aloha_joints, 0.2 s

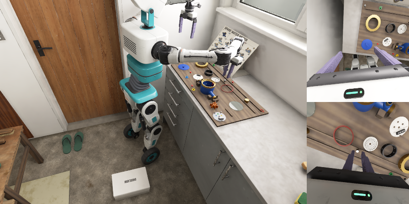R joints 103 53 -106 78 -81 86 -156, 531 -376 986, 0 0 -100, 1 100 0, 27. L joints 117 13 -88 77 -65 103 -112, 450 29 1182, 0 0 -100, 0 -100 0, 128. Torso joints 400. Base. Camera -554 -992 1719, 42 61 -67, 83 -56 2
[2.043, 0.226, -1.540, 1.350, -1.143, 1.795, -1.960, 1.00, 1.794, 0.926, -1.858, 1.361, -1.419, 1.493, -2.722, 0.21, 0.400, 0.000, 0.000, 0.000]

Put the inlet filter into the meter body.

[2.043, 0.226, -1.540, 1.349, -1.143, 1.796, -1.961, 1.00, 1.773, 0.926, -1.861, 1.358, -1.427, 1.472, -2.725, 0.21, 0.400, 0.000, 0.000, 0.000]
